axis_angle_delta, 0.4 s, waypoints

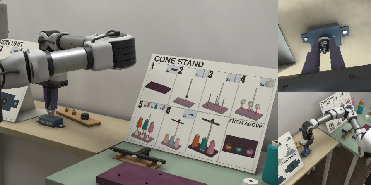R 643 151 68, 1 0 -100, 3 -100 0, 18. Camera -497 -917 479, 83 52 -23, 54 -84 4

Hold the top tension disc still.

position: 0.0 0.0 0.3; rotation: -0.98 -0.17 -0.11 0.2; gripper: 3.3
